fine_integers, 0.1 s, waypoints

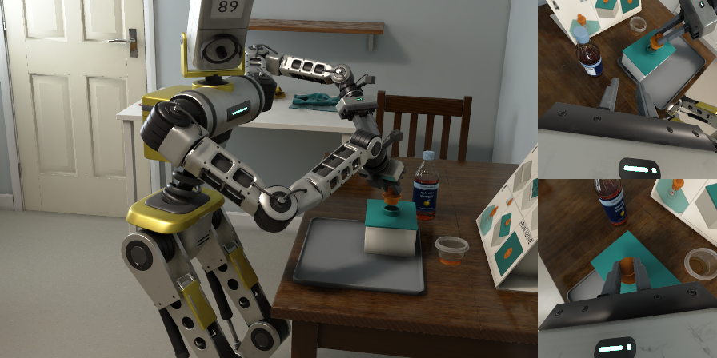R 449 206 153, 16 68 -71, 97 -24 0, 22. L 321 404 234, 60 -42 -68, -57 -82 0, 30. Base. Camera 886 -1437 736, -41 85 -32, 90 44 1
44916,20575,15293,-19961,-15662,-8181,2168,32055,40396,23419,25538,-8025,11102,3038,0,0,0

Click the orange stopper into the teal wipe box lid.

45190,20689,14727,-19933,-15682,-8306,33,32087,40388,23410,25528,-8003,11072,3038,-13,5,0
